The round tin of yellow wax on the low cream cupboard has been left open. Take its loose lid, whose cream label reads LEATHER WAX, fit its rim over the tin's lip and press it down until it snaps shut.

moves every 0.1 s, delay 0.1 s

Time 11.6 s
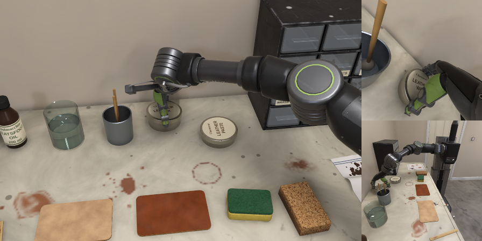C541 R488656446507600496490505599084t518493612i526601609m507600611r488617600l467611580e556598382

R499503497503500494500
R500503498502500496500
hold
R501500498
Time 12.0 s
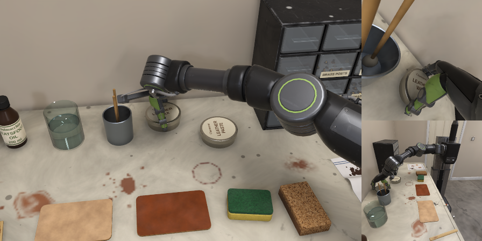C541 R487658446516599500490501599084t518493612i526601609m507600611r488617600l467611580e550601377

hold
hold
R501500499t500503501m500498500
Rt500501500i500499500m500499500
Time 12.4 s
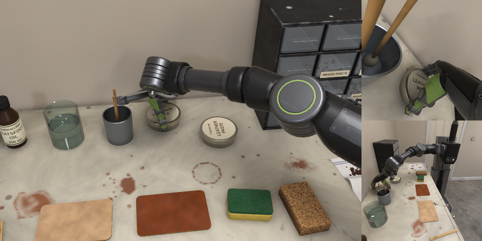C541 R487658446516599501490501599084t518493612i526601609m507600611r488617600l467611580e550601377

R501499499t500499500i500501500m500501500
Rt500499499i500502499m500502500
Rt500499499i500504498m500502500
Rt500498498i500506497m500503500
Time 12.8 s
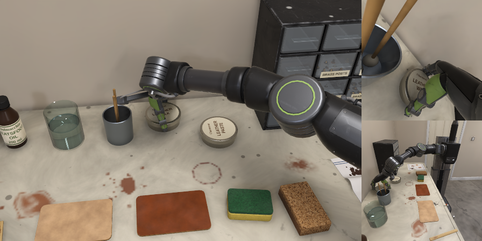C541 R487658446516599501490501599084t517491611i526601609m507601611r488617600l467611580e549601377

Rt500495497i500509495m500506500
Rt499494497i500510494m500510498
Rt499497498i499506496m499509497
Rt499500499i499503497m499505497
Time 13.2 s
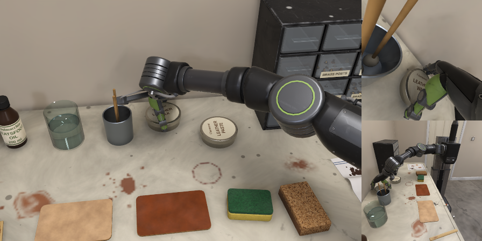C541 R487658446516599501490501599084t517487608i526608606m507609610r488617600l467611580e549601377

Rt500502500i499502498m499501499
R501496498
R501492497
R502488497500500502500t500501500r500500501l500499501
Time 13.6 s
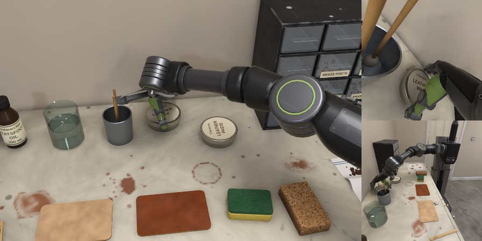C541 R487658446516599501490501599084t516488608i525607607m506612609r488617600l467611580e550601377

R502486497500500504500i500503497r500498502l501498502
R502489497500499504500i500503497r500496503l501497503
R502493497500499503500i501503497r500495503l501497503
R501497498500500502500i501503497r500495503l501497503
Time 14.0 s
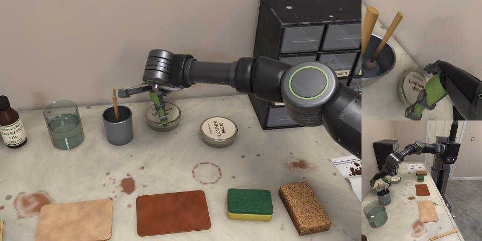C541 R487653445512599501489500599084t517489608i524607607m506612609r489615602l468608583e554597380

Ri501503497r500497502
Ri500503497
Ri500502497
hold
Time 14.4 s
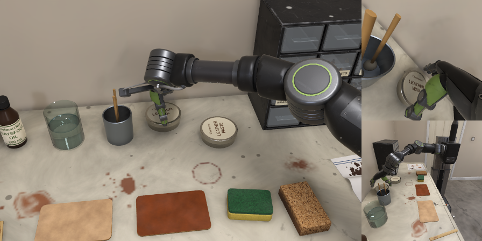C541 R487653445510599501489500599084t517489608i525608606m506612609r489611605l469606585e555596381

Rt500505503i500487505m500494503r500494504l501495504
Rt500511506i500489506m500489506r500489506l502491506
Rt500511505i500490505m500488505r500486506l502491506
Rt500510503i500490503m500489503r500486503l502490506
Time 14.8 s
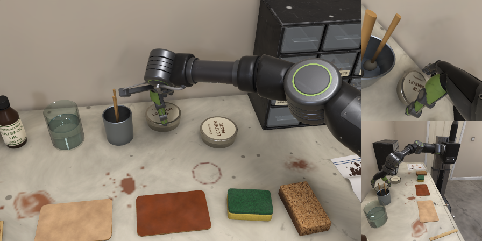C541 R487653445510599501489500599084t517495612i525600610m506605613r489604609l470599590e555596381

Rt499500500i500489503m500490501
Rt500502500i500488502m500488500r500490500l501494503
Rt500505500i500495501m500489500r500489500l500493503
Rt500509500i500497501m500489500r500494500l500491503
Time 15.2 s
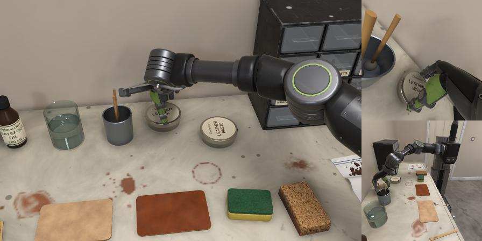C541 R487653445510599501489500599072t516501613i525586613m506590614r489589611l472590594e555596381

Rt500510500i500498500m500495500r500495500l500496501
Rt500511500i500497501m500496500l500497501
Rt500510500l500501500
Rt500504500i500498500
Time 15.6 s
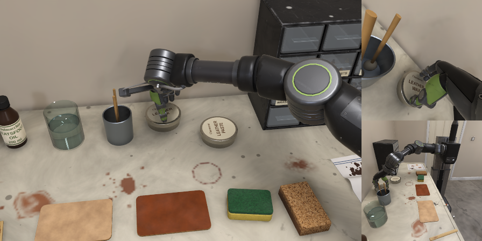C541 R487653445510599501489500599054t517513614i525584614m506583614r489583611l472584597e555596381

Rt500504500l500498501
Rt500505499i500498500m500498499
Rt500502500i500503500m501500500
hold
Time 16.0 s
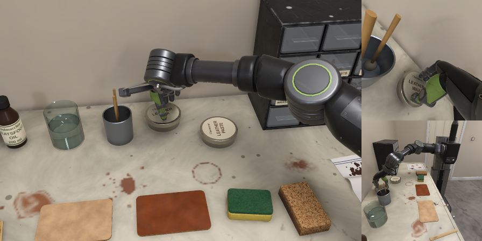C541 R487653445510599501489500599044t517519613i525577614m506581614r489582611l472583597e555596381

Rm500501500
hold
hold
R502501499
R503504499
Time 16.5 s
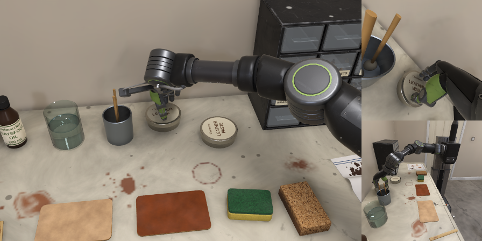C541 R487653445510599501489500599048t516518614i525582614m506582614r489582611l472582597e555596381

R503508500
R502509499
R501511499t500501500
R501513500
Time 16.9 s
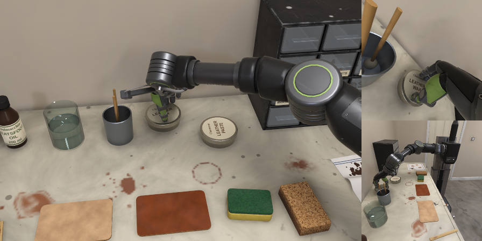C541 R488655445510600501489500599048t516518613i525582614m506582614r489582611l472582597e556597381

Rm500499501
hold
R501508501
R501503501
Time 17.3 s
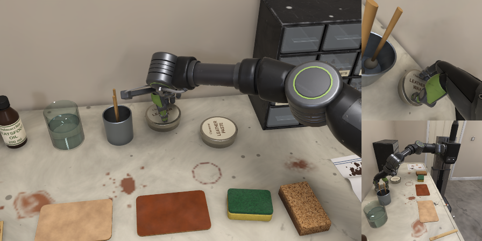C541 R488655445509600501489500599047t516519613i525582614m506583614r489582611l472582597e555597381

R501498501t500499500m501498501
R501494500
R501494499m501500500
R501495498m500501499
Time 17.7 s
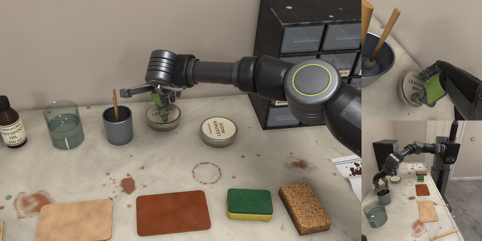C541 R488654445510599501489500599047t516518613i525582614m507581615r489582611l472582597e556597381

hold
hold
R501499499
R501496499t500495500i500505499m500506500r500506500l500505498
R501491499t500489500i500511498m500511500r500508500l500508497
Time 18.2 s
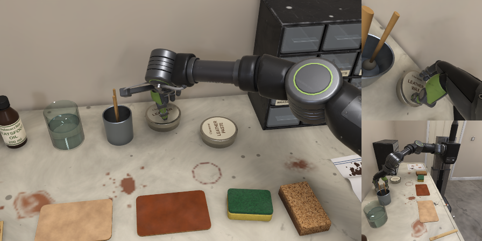C541 R488653445510599501489500599048t516518613i525582614m507582614r489582611l472582597e556596381

R502481498t500484500i500515497m500516500r500513501l500510496
R502470497t500482499i500517496m500517499r500517497l499511495
R507461493t500482496i500519493m499518496r500517494l498515491
R514456486t500484495i500516492m499516493r500518490l497516488
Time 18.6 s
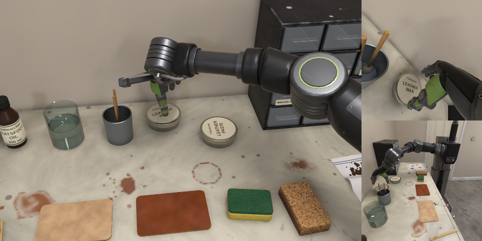C541 R488645445510599501489500599083t516500613i525598610m507601614r489600611l471595592e557594382

R520458480t500485494i500515491m500511493r500515491l497511491
R523466476t500490496i501512492m500508494r500511493l498507494
R520477478i501509494r500506495
R514486484i501506494m500503498r500505496l500502498
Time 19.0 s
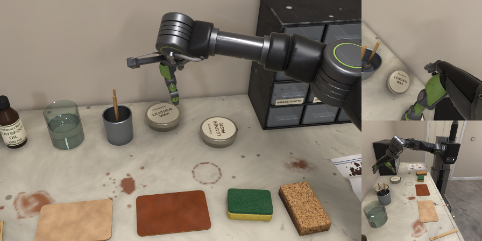C541 R495629437510600502489500599084t516484607i525612604m506615606r489613605l468609581e569591387

R508492491i500505496
Rr500504496
Ri500499499
Ri500498500r500499499
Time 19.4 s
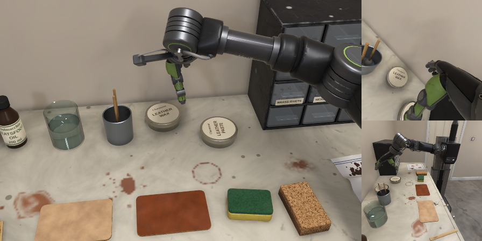C541 R498627434510599501489500599084t516483607i525618600m506617605r489614603l467610580e573594389

Rr500499499
Rr499504497
Rr499505496
Rr500505496
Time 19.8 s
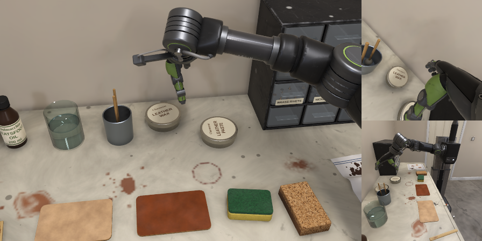C541 R498627434510599501489500599084t516483607i525615600m506617605r489613605l467610580e573594389

Rr500504496
hold
hold
Rr500504497
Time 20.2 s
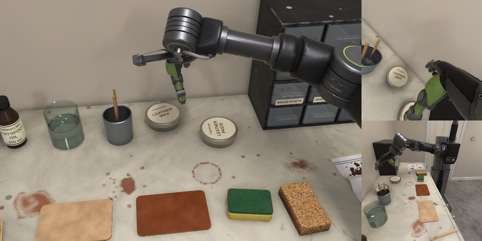C541 R498627434510599501489500599084t516483607i525615600m506617605r489615603l467610580e573594389

Rr500503497
Rr500502498
Rr500503497
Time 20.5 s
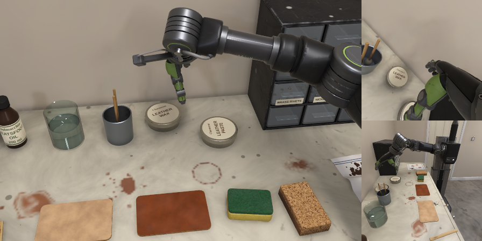C541 R498627434510599501489500599084t516483607i525615600m506617605r489615603l467610580e573594389

hold
hold
Rr500499499
Rr500502497
Rr500503497
Rr500504496
Rr499504496
Rr499503496
hold
Rr500500498
Rr500501499
done
